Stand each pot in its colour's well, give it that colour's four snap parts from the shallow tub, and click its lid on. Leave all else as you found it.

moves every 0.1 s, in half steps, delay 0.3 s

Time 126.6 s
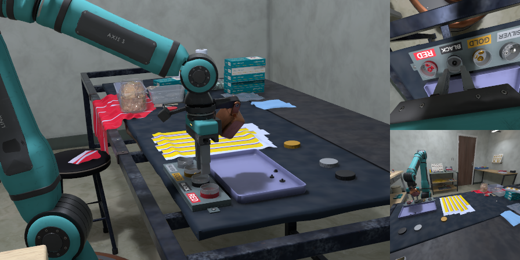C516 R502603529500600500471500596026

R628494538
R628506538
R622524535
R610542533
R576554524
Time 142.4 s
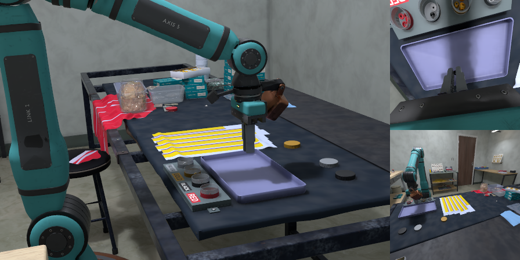C516 R524600541500600500471500596007

R384530448
R414542463
R448548478
R476536490
R490520496
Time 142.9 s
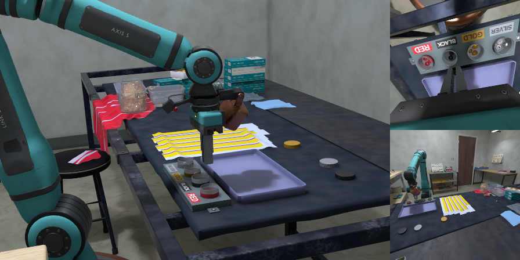C516 R499604530500600500471500596007

hold
hold
hold
R500498500500500500519
hold
hold
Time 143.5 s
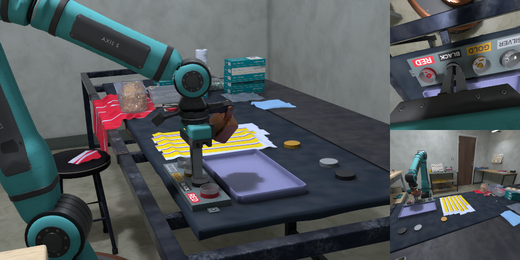C516 R497609529500600500471500596007

hold
hold
hold
hold
R503478500501500499537
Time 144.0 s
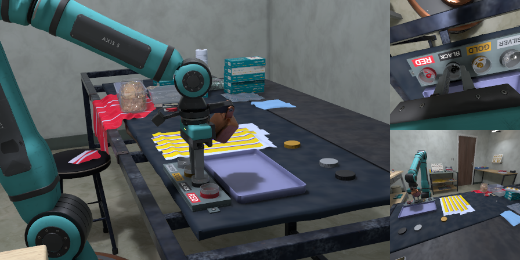C516 R497609529500600500471500596026

R516458502
R549448505
R585452507
R616468511
R628480512
R633492514
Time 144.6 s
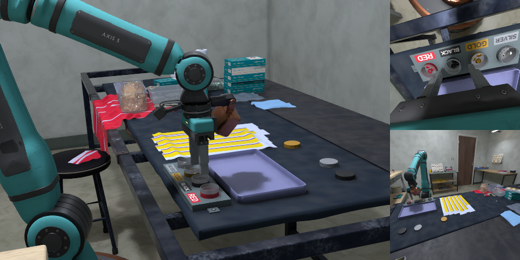C516 R501603529500600500471500596063

R636496514
R636498514
R636498514
R634498515
R634498515
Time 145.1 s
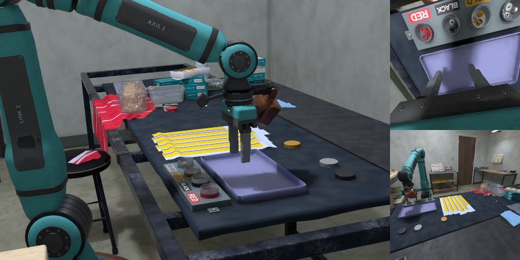C516 R528599532500600500471500596063

R634498515
R636498514
R636502514
R633506514
R627520514
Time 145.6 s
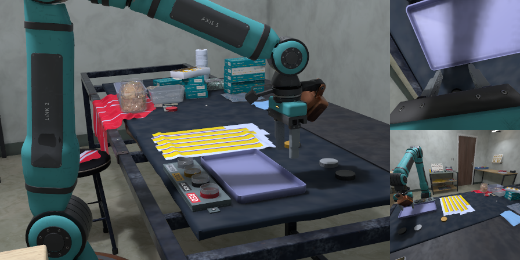C516 R557599536500600500471500596063

R614532512
R583546509
R548548507
R518536502
R504516501
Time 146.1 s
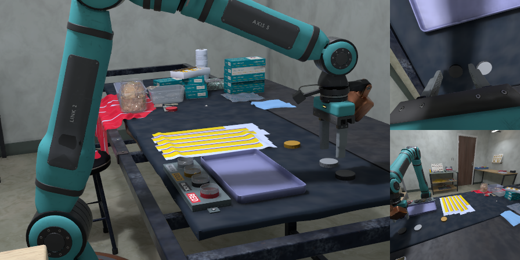C516 R584603539500600500471500596063

hold
hold
hold
hold
hold
